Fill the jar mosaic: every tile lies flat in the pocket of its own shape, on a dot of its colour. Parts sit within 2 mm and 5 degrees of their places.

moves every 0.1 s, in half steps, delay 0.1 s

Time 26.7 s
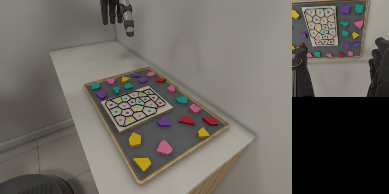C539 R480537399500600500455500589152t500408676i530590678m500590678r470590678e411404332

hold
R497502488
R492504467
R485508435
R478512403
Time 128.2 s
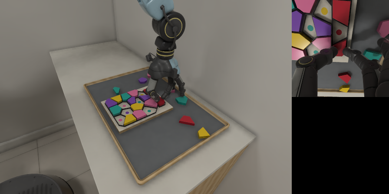C539 R520602377500600500584500554010t500482676i530594676m500515678r470595676e447446353

R498490499500498500500t500496500i500521488m500504500r500517491
R495482497500494500500t500495500i500521486m500507500r500520487
R483478486500474500500t500495500i500516489r500515489
R470476474500452500500i500511491r500512490
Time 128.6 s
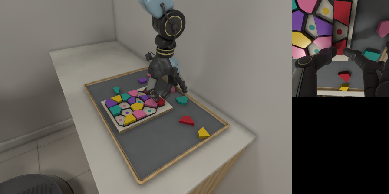C539 R520600377500600500583500555016t500479676i530613666m500518678r470612667e446444353

R452470461500430500500
R440466450500416500500
R433478445500410500500i500503497
R433492445499410502500i500503497
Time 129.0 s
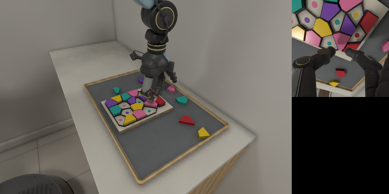C539 R510594370500600501548499587022t500476676i530620661m500522678r470624657e443434342

R433500445499410502500i500503497
R435500446500412500500
R440504453500420500500i500506495
R453508462499432502500
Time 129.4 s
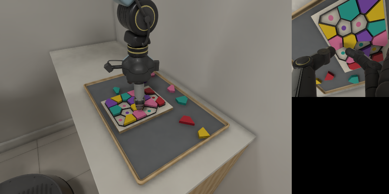C539 R496593358501600501484500599023t500476676i530618663m500522678r470624657e441426327

R469512475499452502500i500505496
R482512484499472502500i500503497
R490510493500488500500
R497508498
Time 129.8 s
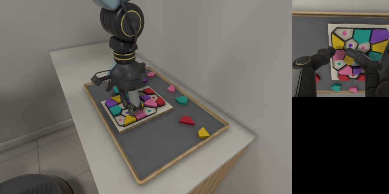C539 R489595352500600500448500585023t500476676i530623658m500522678r470624657e442424320

R500504500
hold
hold
hold
R501512498
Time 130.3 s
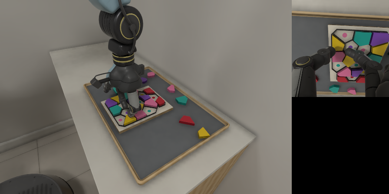C539 R488596352500600500447500585023t500476676i530625657m500522678r470624657e442425320

R501526498
R501528498
R500518500
R500510500
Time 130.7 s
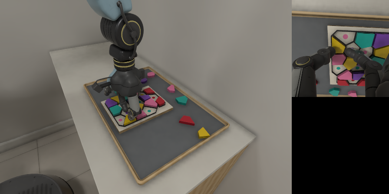C539 R488600352500600500447500585023t500476676i530625657m500522678r470624657e445428321

R500506500
hold
R499500502
R498500503
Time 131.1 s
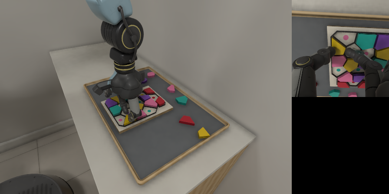C539 R488601352500600500447500585023t500476676i530625657m500522678r470624657e445429322

R498500503
R498500503
R497498505
R498492503
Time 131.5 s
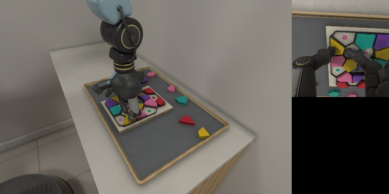C539 R488601352500600500447500585023t500476676i530625657m500522678r470624657e445429322

R499484502
R500476500
R500472500
R500480500499500502500
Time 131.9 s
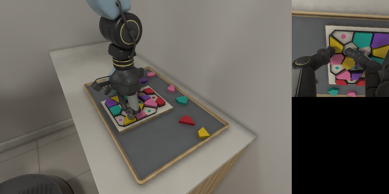C539 R488598353500600500447500585023t500476676i530625657m500522678r470624657e444427322

hold
hold
hold
R511500505t500498500m500502500
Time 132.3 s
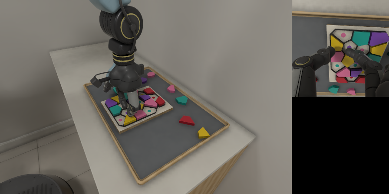C539 R488596353500600500447500585023t500476676i530625657m500522678r470624657e442425321

R527500514500502500500t500495500m500506500e506510512
R549502525500506500500t500491500m500509500
R568502536500508500500t500489500m500511500
R590504547500508500500
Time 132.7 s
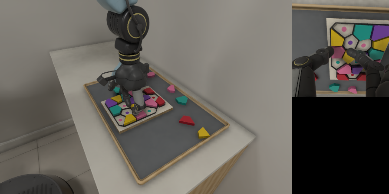C539 R493596356500600500449500586032t500471676i530625657m500527678r470624657e444428323

R607506557501510498500
R612506563501512498500
R612504563501510498500
R614504561501510498500
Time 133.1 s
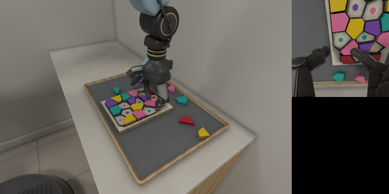C539 R514597367499600500455500589048t500463676i530625657m500535678r470624657e452439327

R610506559500512497500
R597506554500510497500
R576504545501508498500
R553500528
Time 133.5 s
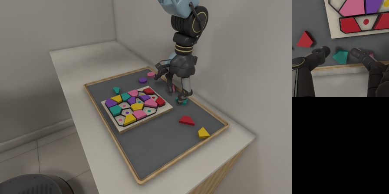C539 R537598379499600500462500593049t500463676i530625657m500535678r470624657e460456334

R533500516501502498500
R514504508500502497500
R505506503
hold
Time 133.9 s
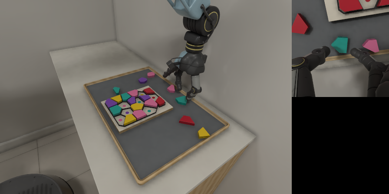C539 R546599383499600500465500594049t500463676i530625657m500535678r470624657e463464336

hold
hold
R498512499500498500500t500503500m500497500
R498524499t500505500m500495500
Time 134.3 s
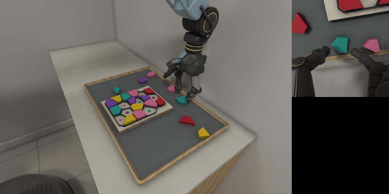C539 R546599384500600500465500594048t500463676i530625657m500535678r470624657e463464337

R500530500m500495500
R500526500t500505500m500495500
R500516500t500505500m500495500
R500508500t500505500m500495500
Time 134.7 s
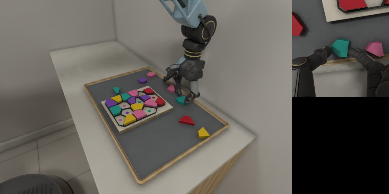C539 R546605383500600500464500593037t500469676i530625657m500529678r470624657e464467337

R500504500t500505500m500495500
Rt500505500m500495500
Rt500505500m500495500
Rt500505500m500495500
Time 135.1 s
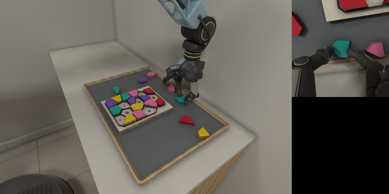C539 R546605384500600500464500593026t500474676i530625657m500524678r470624657e464468338

Rt500505500m500495500
Rt500499500m500494500
Rt500505498i500498502m500492497r500499501
Rt500510496i500493506m500485494r500495505
Rt500515495i500493506m500479491r500493506
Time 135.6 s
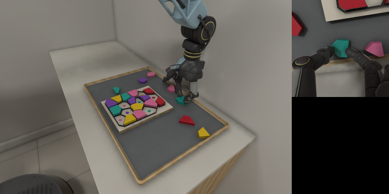C539 R546605384500600500464500593025t500474676i530624658m500522679r470624658e464468337

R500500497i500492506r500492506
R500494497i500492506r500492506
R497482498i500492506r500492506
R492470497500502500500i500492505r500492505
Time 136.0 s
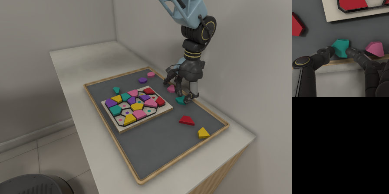C539 R546605383500600500464500593024t500475676i530614666m500523678r470614665e464467337

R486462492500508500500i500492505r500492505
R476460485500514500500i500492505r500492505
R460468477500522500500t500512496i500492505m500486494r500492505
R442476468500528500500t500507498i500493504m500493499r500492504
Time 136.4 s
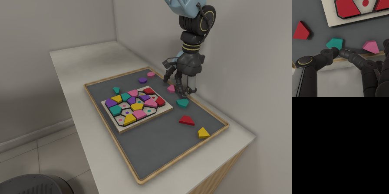C539 R542597381500600500471500596000t500486673i530604672m500505672r470604672e462460336

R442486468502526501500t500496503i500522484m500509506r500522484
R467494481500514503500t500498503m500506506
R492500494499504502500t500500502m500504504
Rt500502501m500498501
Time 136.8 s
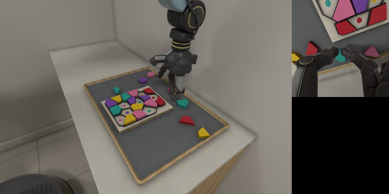C539 R532595376500600501486499599004t500484675i530621660m500511677r470621660e456449334

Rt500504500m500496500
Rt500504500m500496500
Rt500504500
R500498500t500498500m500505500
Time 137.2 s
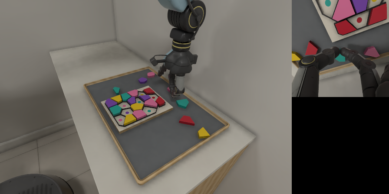C539 R533595376500600500486500599000t500487676i530624657m500508678r470625657e456449334

R500494500t500493500m500508500
R500490500t500490500m500511500
R500490500t500488500m500512500
R500488500t500488500m500512500
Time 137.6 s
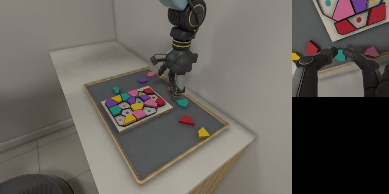C539 R533593376500600500485500599013t500481676i530624657m500517678r470625657e456448334

R500488500t500488500m500512500
R500486500m500508500
R498486499
R498486499
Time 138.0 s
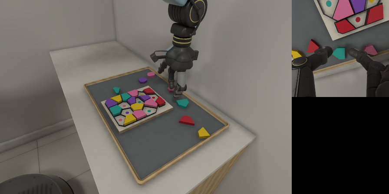C539 R533591376500600500485500599038t500468676i530624657m500530678r470625657e455447334

R500486500
R502486501
R500488500
R500490500
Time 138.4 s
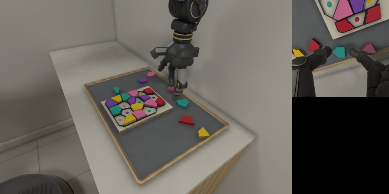C539 R533588376500600500485500599040t500467676i530624657m500531678r470625657e454445333

R500490500
R500492500
hold
R500498500
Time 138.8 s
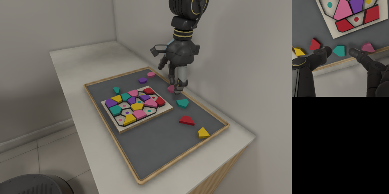C539 R532586376500600500485500599040t500467676i530624657m500531678r470625657e454444333

hold
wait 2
R507508500t500498500m500503500
R516516502500498500500t500496500m500504500
R529530504500494500500
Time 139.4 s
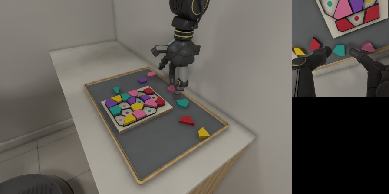C539 R534587376500600500485500599042t500466676i530624657m500532678r470625657e454444333

R538538505500490500500
R543544506500490500500
R543542506500492500500
R533530506501494498500
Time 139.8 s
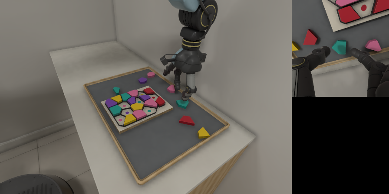C539 R542595377499600500479500598048t500463676i530625657m500534678r470625657e460454334

R519520504501496498500
R509510501
R503508500
hold
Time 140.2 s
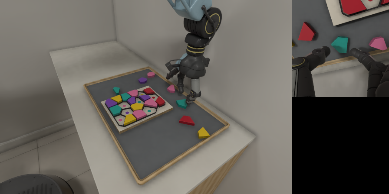C539 R545599378500600500476500597048t500463676i530625657m500535678r470625657e463461334

hold
hold
R499512502t500504500m500496500
R499524502t500505500m500495500
R499530502t500505500m500495500
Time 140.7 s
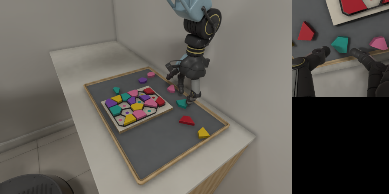C539 R546600378500600500477500597047t500464676i530625657m500534678r470625657e463462335

R500524500t500505500m500495500
R498516499t500505500m500495500
R500510500t500505500m500495500
Rt500505500m500495500
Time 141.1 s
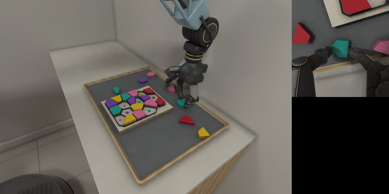C539 R545605378500600500477500597034t500470676i530625657m500527678r470625657e464465335

Rt500505500m500495500
R500504500500498500500t500505500m500495500
Rt500505500m500495500
Rt500501500m500494500
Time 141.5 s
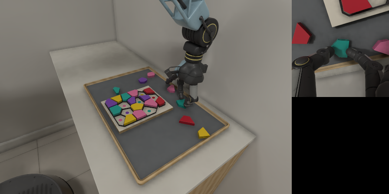C539 R545605378500600500476500597026t500474676i530625657m500523678r470625657e464466335

Rm500494500
Rt500506498i500498501m500492497r500498501
Rt500511496i500493506m500485494r500493506
Rt500516495i500493506m500479491r500493506
R500500500i500492506r500492506
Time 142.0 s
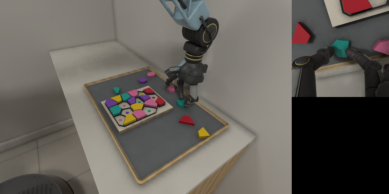C539 R546605378500600500476500597024t500474676i530621660m500522678r470621660e464466335

R498494499i500492506r500492506
R496482499500502500500i500492506r500492506
R491470496500504500500i500492505r500492505
R480462493500508500500i500492505r500492505
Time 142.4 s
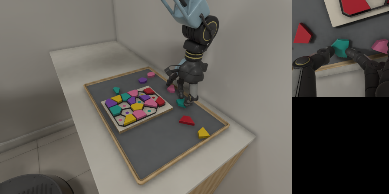C539 R545603378500600500477500597024t500474676i530611668m500522679r470611668e464464335

R468462487500514500500i500492505r500492505
R445466478500522500500i500492505r500492505
R423476467499530502500i500493504r500492504
R401484459499534502500
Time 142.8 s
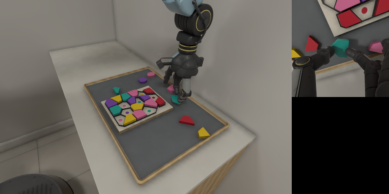C539 R536596374501600500489500599024t500474676i530601674m500522679r470601674e459453334

R389490455499536502500
R398498457500534500500i500498500r500497501
R417506465499530502500
R443512477499520502500i500498501
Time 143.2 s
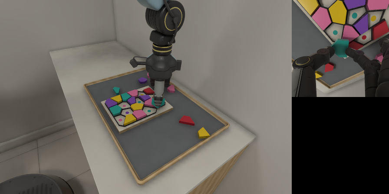C539 R514594366501600500515500599024t500474676i530597675m500522679r470596676e449437333

R465510487499512502500
R483508493
R497508498500502503500
hold
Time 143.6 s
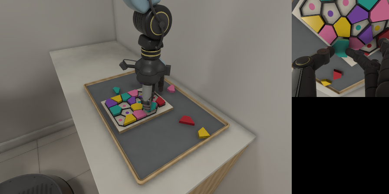C539 R508596363501600500523500597024t500474676i530596676m500522679r470595676e446433334

hold
hold
R500510500t500514495i500499500m500480492
R501518498t500513495m500482493
